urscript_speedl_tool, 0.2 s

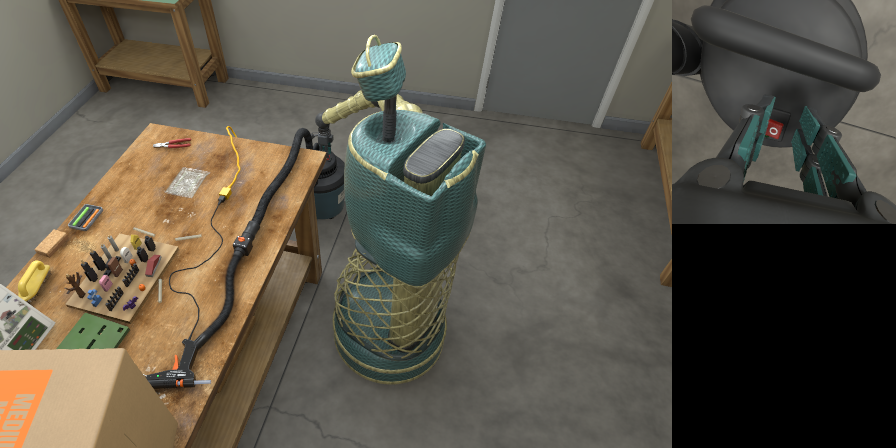R -141 1905 2273, 0 100 0, 29 0 96, 33. Base. Camera 2355, -3 74 67, 100 4 0

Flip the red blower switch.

speedl(in_tool([0.000, 0.000, -0.046, 0.00, 0.00, 0.00]), a=5)
rq_move(179)
set_base([0.000, 0.000, 0.00])
